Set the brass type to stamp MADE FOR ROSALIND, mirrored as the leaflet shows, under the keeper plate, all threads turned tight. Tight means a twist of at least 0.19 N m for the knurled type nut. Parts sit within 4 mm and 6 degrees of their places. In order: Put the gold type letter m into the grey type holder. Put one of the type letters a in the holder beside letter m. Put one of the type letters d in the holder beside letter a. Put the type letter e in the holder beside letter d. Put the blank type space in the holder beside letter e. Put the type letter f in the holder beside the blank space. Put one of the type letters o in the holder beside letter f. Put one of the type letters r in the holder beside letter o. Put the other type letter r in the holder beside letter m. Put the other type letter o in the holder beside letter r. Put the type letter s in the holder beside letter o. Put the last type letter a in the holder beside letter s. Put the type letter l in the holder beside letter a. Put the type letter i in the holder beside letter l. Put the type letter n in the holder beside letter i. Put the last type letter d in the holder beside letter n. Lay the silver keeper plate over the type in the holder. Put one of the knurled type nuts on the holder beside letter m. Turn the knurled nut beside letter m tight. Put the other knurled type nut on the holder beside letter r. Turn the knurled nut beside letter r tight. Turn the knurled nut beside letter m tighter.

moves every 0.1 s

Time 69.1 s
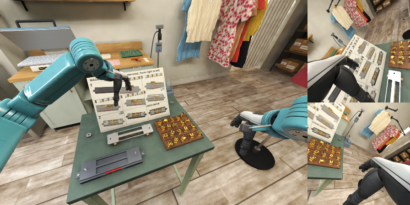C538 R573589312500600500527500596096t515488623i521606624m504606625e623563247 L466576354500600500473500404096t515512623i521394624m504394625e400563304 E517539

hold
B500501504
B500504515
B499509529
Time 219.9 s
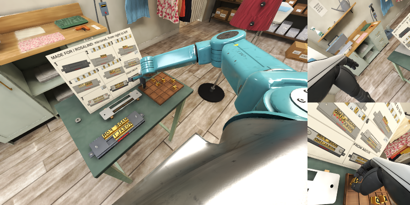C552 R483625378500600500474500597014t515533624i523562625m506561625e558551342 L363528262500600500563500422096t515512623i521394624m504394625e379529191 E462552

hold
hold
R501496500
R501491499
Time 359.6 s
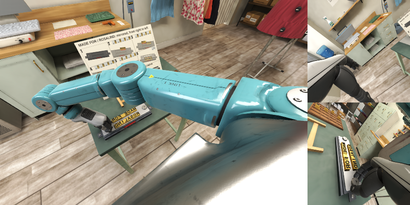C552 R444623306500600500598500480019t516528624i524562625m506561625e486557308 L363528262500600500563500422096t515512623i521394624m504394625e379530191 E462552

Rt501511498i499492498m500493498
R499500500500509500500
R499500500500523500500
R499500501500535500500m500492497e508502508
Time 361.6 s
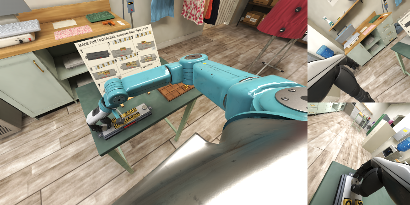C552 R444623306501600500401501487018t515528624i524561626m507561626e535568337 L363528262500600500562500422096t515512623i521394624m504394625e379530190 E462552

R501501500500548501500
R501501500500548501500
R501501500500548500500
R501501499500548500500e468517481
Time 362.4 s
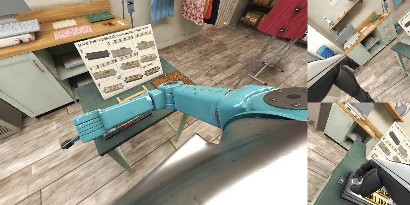C552 R444623307500600500468500595018t515528624i524560626m507561625e515584320 L363528262500600500563500422096t515512623i521394624m504394625e379530191 E462552

R500501499500520500500
Rt504511497
hold
R501500499500501499500
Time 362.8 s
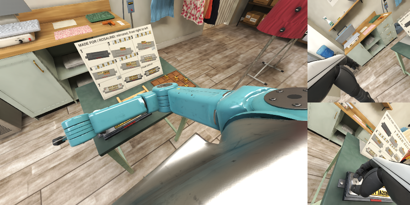C552 R444623307499600500484500599018t514528624i524560625m507561625e511583318 L363528262500600500563500422096t515512623i521394624m504394625e379530190 E462552

hold
R500501499
Rt505511497
Rt504508498i499496499m499494498
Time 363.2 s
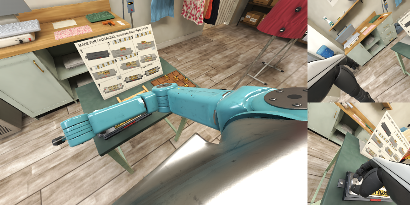C552 R444623307500600500485500599018t515528624i524560625m507561626e511583318 L363528262500600500563500422096t515512623i521394624m504394625e379530190 E462552

R500500499t501502500i500499500m500498500
Rt500499500i500501500m500501500
R500500499t500499500i500501500m500501500
R500499499t500498500i500502500m500502500e499495503
R500493499t500497500i500502500m500502500e497487508
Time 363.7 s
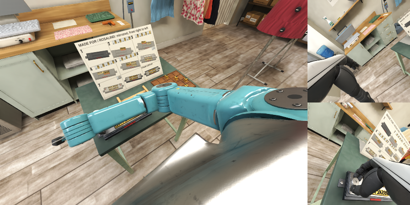C552 R444623307500600500485500599022t515526624i525563626m507564626e510582319 L363528262500600500563500422096t515512623i521394624m504394625e379530190 E462552

R500487500t500494500i500508499m500508499e495480511
R500484500i499509499m500509499e494478511
R500486501500500500500t500498500m500506499e495480510
R500492501i500502500e497488506
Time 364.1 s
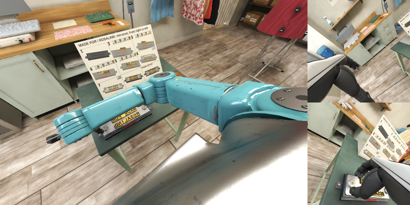C552 R444617307500600500485500599036t515521624i524571625m507572625e508574323 L363528262500600500563500422096t515512623i521394624m504394625e379530191 E462552

hold
hold
hold
Rt500499501i499502501m499499500
Rt500491502i498512502m499489494
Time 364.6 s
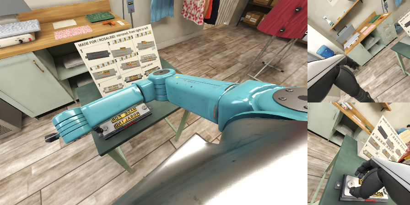C552 R444616307500600500485500599037t515521625i524573626m506571625e508573323 L363528262500600500563500422096t515512623i521394624m504394625e379530191 E462552

Rt500479502i496521502m498476477
Rt501473499i496528498m499477462
Rt501476496i495522496m501485460
Ri495512497m501495475
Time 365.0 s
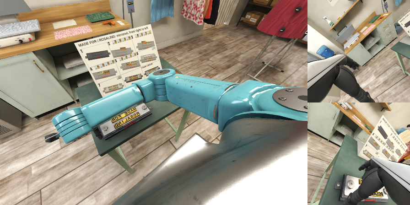C552 R444616307500600500485500599067t515492624i518603625m506544581e508573323 L363528262500600500563500422096t515512623i521394624m504394625e379530191 E462552

Rm501498491
Rm500500496
Ri499500500
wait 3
R500499500500498500500t500509502i500498501
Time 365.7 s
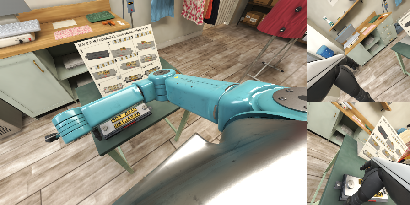C552 R444616307500600500485500599072t515487623i515606624m506544574e508573323 L363528262500600500563500422096t515512623i521394624m504394625e379530191 E462552

R500499500500494500500t500515502i500492502e502491506
R500500500500487500500t500515500i500489502e506484512
R500500500500480500500t500513493i500488500
R500500501500475500500t500511486i500489494
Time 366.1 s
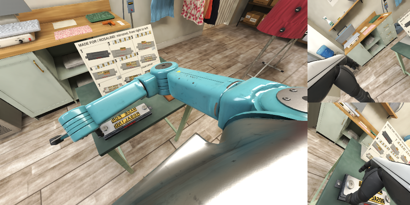C552 R444616307500600500467500594049t515505623i515593626m506544574e510568327 L363528262500600500563500422096t515512623i521394624m504394625e379530191 E462552

R500500501500471500500t501510484i500490489
R500500500499470500500t501509489i501489484
R500500500499470500500i501490488
R500499501500470501500i501491493
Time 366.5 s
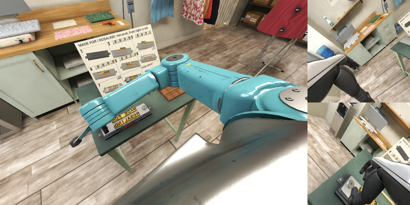C552 R444616307501600500430500571028t517517607i516577609m506544574e520565334 L363528262500600500562500422096t515512623i521394624m504394625e379530190 E462552

R500500501500470501500t500505499i500497498
R501502500499470500500t500503500
R500504501499471500500t500504499i501496499m500500499
R500509501500477500500t500499500i500498500m501500500
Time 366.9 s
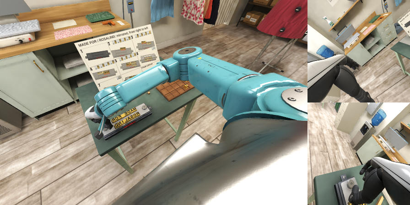C552 R444617307500600500406500533022t517521606i517573607m506544574e529561338 L363528262500600500563500422096t515512623i521394624m504394625e379530191 E462552

R500515501500484500500t500500499i500497500
R500517500499491500500t500507499i501493498m500500498
R500514500499496500500t500499500i500499500m499500500e502503499
R500513500500499500500t500499501i499503501e500503499
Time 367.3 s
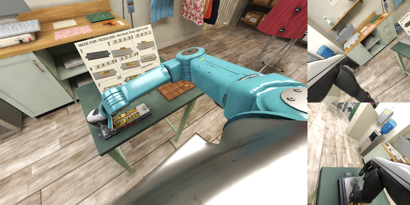C552 R444623307500600500402500518016t517525606i517567606m506544573e531562338 L363528262500600500562500422096t515512623i521394624m504394625e379530190 E462552

R500511500t500500501i500499502
R500509500t501504500i501496500m500500501
R500506500t501505500i501495500
Rt501505500i501495500
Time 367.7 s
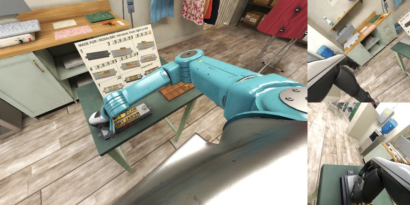C552 R444627307500600500402500518014t517526606i518566608m506544574e531564338 L363528262500600500563500422096t515512623i521394624m504394625e379530190 E462552

Rt500503500i500495500
Rt500498500i500499500
Rt500504498i501494497m500500499
Rt501512495i502488493m500500497
Rt501517492i503484490
Ri503484491m500500497
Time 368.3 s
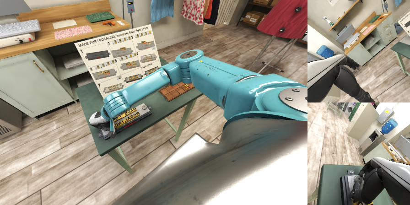C552 R444627307500600500402500518010t517528606i518564607m506544571e531564338 L363528262500600500563500422096t515512623i521394624m504394625e379530191 E462552

Rt502518492i504482490m500500497
R500500500500501500500m500500497
R500500500500507500500m500500497
R500500500500513500500m500500497
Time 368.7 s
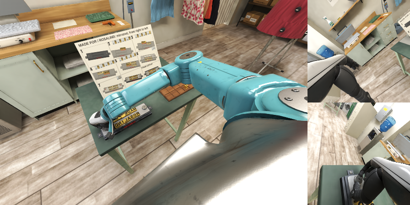C552 R444627307500600500403500524010t517529607i518564608m506544568e531565337 L363528262500600500563500422096t515512623i521394624m504394625e379530191 E462552

R500500500500516501500
R500500500500516501500m500500497
R500500500500516500500
R500500500500516500500
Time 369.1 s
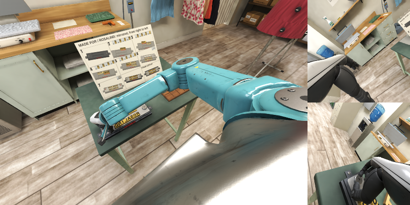C552 R444627307500600500412500547010t517529607i518564608m506544564e528569335 L363528262500600500563500422096t515512623i521394624m504394625e379530191 E462552

R500500500500516500500m500501498e490506495
R500500500500516500500
R500500500501516500500
R500500500501517500500
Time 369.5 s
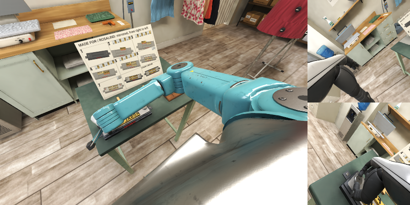C552 R444627307500600500426500567011t517529607i518564608m506545563e524572332 L363528262500600500563500422096t515512623i521394624m504394625e379530191 E462552

R501500500500517500500
R501500500500516500500
R501500500500516500500e488504492
R501500500500516500500
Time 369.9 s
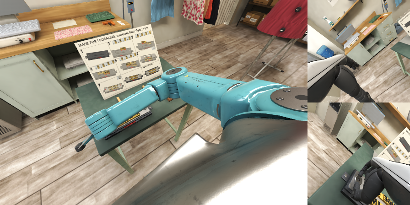C552 R444627307500600500444500583011t516529607i518564608m506545563e520575329 L363528262500600500562500422096t515512623i521394624m504394625e379530191 E462552

R501500500500516500500
R501500500500517500500
R501501500500517500500
R501501500500516500500
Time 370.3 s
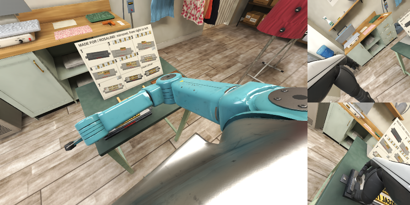C552 R444627307500600500466500594010t515529607i518564608m506545563e515578325 L363528262500600500563500422096t515512623i521394624m504394625e379530191 E462552

R501500500500516500500
R501501500500516500500
R501501500500512499500e491502493
R502500500500508499500
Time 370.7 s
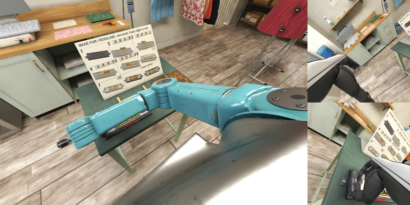C552 R444627307500600500484500599010t513529607i518564608m506545563e511580321 L363528262500600500563500422096t515512623i521394624m504394625e379530191 E462552

R502500500500506500500
R502501500500506500500t507518490
R502501499500506500500e496498498
R502501499500506500500
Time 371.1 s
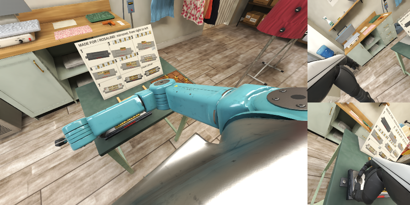C552 R444627307500600500492500600010t514529607i519564608m506545563e509580319 L363528262500600500562500422096t515512623i521394624m504394625e379530191 E462552

R502500500500506500500
R502500500499506500500e496499498
R500500500500499500500
hold
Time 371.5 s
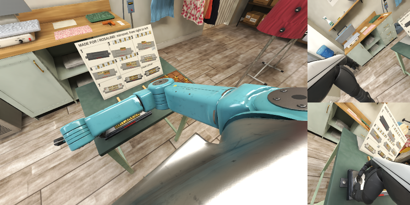C552 R444627307500600501494499600010t514529607i518564608m506545563e508579319 L363528262500600500563500422096t515512623i521394624m504394625e379530191 E462552

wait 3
R500499500t506513494i502486493
Rt501504498i500496498
Rt500499500i500501500
R500498500t500498500
R500495500t500497500i500502500
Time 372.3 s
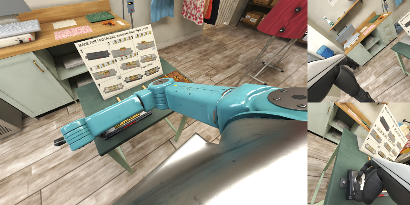C552 R444627307499600501494499600012t514528607i518565609m506545563e508579319 L363528262500600500563500422096t515512623i521394624m504394625e379530191 E462552

R500492500t500497500i500503500
R500486500t500494500i499507500m500499502e496488505
R501481500500499500500t501496499i499506499m500499506e495479510
R505486504500495500500t502498499i499503499m500498507e503482514
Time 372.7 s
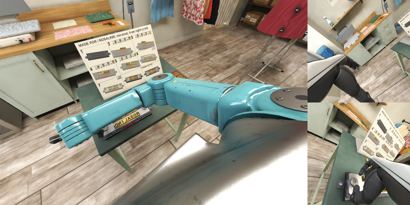C552 R444621307499600501494499600020t514522607i518571608m506544565e507574322 L363528262500600500563500422096t515512623i521394624m504394625e379530191 E462552

R512494509500490500500t502500500m500499507
R524498517500480500500i499500500m500500505
R534499524500470500500m500501504
R541500528499464499500e575478534
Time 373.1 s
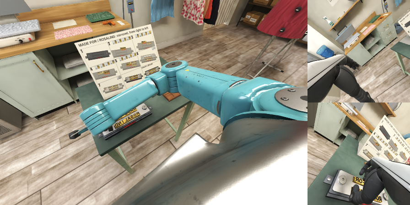C552 R454619314499600501466499594020t516522607i517572608m506543573e522569333 L363528262500600500562500422096t515512623i521394624m504394625e379530191 E462552

R543501529499462499500e584473527
R544500529499461499500e588471515
R544500529499461500500e587471503
R543502529499462500500e578471493
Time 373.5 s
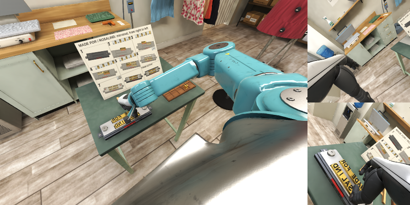C552 R472620327500600500420500560020t516522607i517572608m506544574e559557341 L363528262500600500562500422096t515512623i521394624m504394625e379530190 E462552

R541505528499464500500
R531508524500472500500
R521511517500481501500
R511513509500490500500
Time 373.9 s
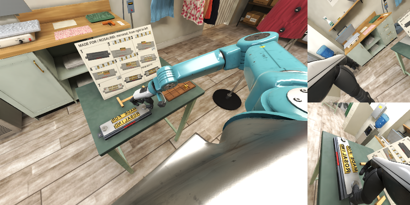C552 R486623336500600500402500521020t516522607i517572608m506544574e578550337 L363528262500600500563500422096t515512623i521394624m504394625e379530190 E462552

R504512504500496500500t501503500i501497500
R500509501t501505500i501495500
R499506500i501495500
Ri500495500
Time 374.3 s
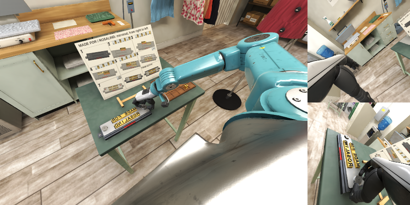C552 R487627337500600500402500517014t517526607i518567608m506544574e578551337 L363528262500600500563500422096t515512623i521394624m504394625e379530190 E462552

R500501500t500502500i500495500
Ri500495500
Rt500500499i501497499
Rt501508496i502491495m500500498
Rt501515493i503486491m500500497
Rt502516493i503484491m500500497
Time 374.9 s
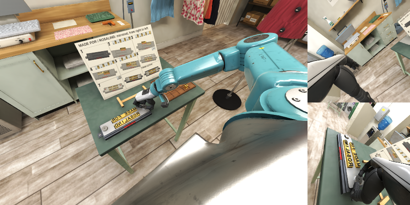C552 R487627337500600500402500518010t517528606i518564608m506544572e578551337 L363528262500600500563500422096t515512623i521394624m504394625e379530190 E462552

Rt502518492i503482490m500500497
R500500500500501500500m500500497
R500501499500507500500m500500497
R501501498500513500500m500500497
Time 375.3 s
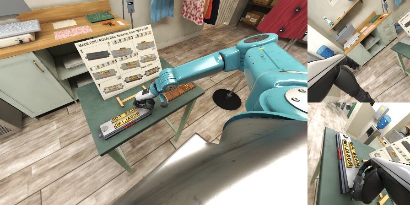C552 R487627338500600500402500522010t517529606i521563608m506544568e578551336 L363528262500600500563500422096t515512623i521394624m504394625e379530190 E462552

R501501499500516500500
R500501499499516500500m500500497
R500501499500516500500
R500501499500517500500i500481489m500500497
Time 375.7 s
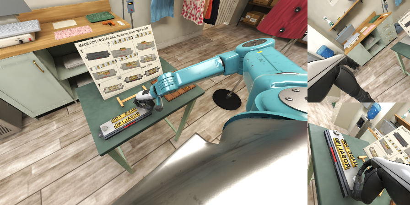C552 R487627337500600500410500544010t517529607i521564608m506544565e578554336 L363528262500600500563500422096t515512623i521394624m504394625e379530190 E462552

R500501499500517500500
R500501499500517500500t504517491m500501499e493504503
R500501499500517500500
R500501499500516500500
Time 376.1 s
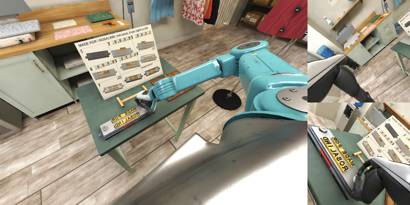C552 R487627337500600500424500565010t516529607i521564608m506544563e575556337 L363528262500600500563500422096t515512623i521394624m504394625e379530190 E462552

R500501499500516500500
R500501499500516500500
R500501499500513500500
R500501499500509500500
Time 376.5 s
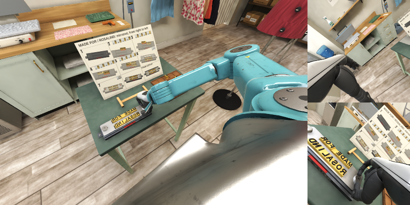C552 R488627337500600500439500579010t515529607i521564608m506545563e571560337 L363528262500600500563500422096t515512623i521394624m504394625e379530191 E462552

R500501500500506500500
R500501500499506499500
R500501500499506499500t507517491m500501499
R500501500500506500500
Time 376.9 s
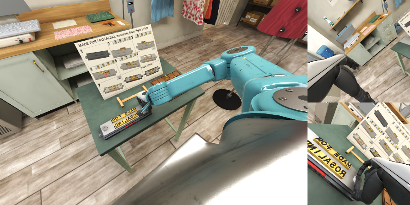C552 R488627337500600500446500584010t515529607i521564608m506545563e569561338 L363528262500600500563500422096t515512623i521394624m504394625e379530191 E462552

R500501500500506500500
R500501500500506500500
R500501500500507500500
R500501500500507500500
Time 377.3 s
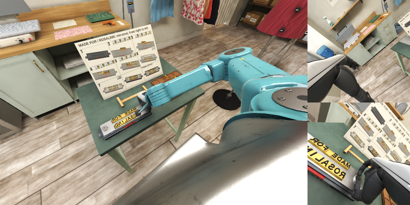C552 R488627337500600500453500588010t515529607i522564609m506546562e568562338 L363528262500600500563500422096t515512623i521394624m504394625e379530191 E462552

R500501500500506500500
R500500500500498500500t508518491i500481488
hold
hold
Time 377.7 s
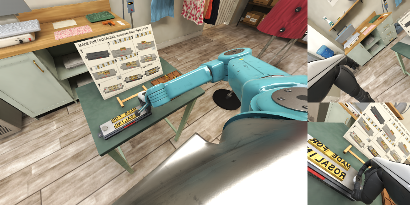C552 R487627337499600500452500588011t515529607i519564609m506546562e568562338 L363528262500600500563500422096t515512623i521394624m504394625e379530190 E462552

hold
hold
Rt505510496i501489495
R501499501t500501500i500499500
Rt500499500i500501500
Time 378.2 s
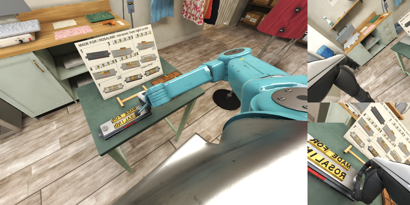C552 R488627337500600500453500588011t515529607i519564609m506546562e568562338 L363528262500600500563500422096t515512623i521394624m504394625e379530191 E462552

R501499501t500498500i500502500
R500497500t500497500i500502500
R500493500t500500499i500500499
R500484500t499496500i499505500m500500501
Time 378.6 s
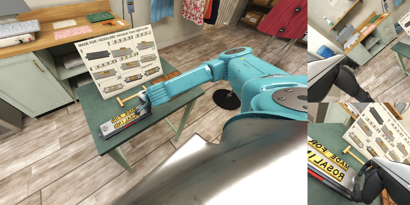C552 R488624337500600500453500588014t515527607i519566608m506546562e568561338 L363528262500600500563500422096t515512623i521394624m504394625e379530190 E462552

R500475500t499491500i498510499m500499505
R500470500t499489504i497514503m500499506
R500467500t499485511i498515509m500500506
R500466500t500490509m500500506e501482504
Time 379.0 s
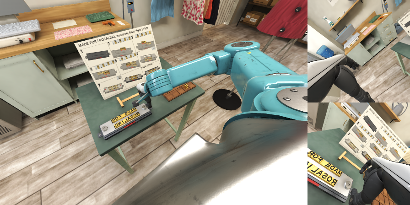C552 R488611337499600500453500589037t514512615i516584615m506545569e569557339 L363528262500600500563500422096t515512623i521394624m504394625e379530190 E462552

R500467500t499494505i499504505m500499505
R500476500m500499504
R500486500t501499501
R500494500
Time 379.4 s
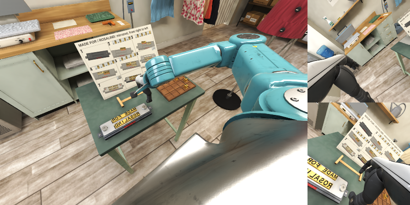C552 R488602337499600500453500588041t514508617i515585618m506544574e569551340 L363528262500600500563500422096t515512623i521394624m504394625e379530191 E462552

hold
hold
hold
hold
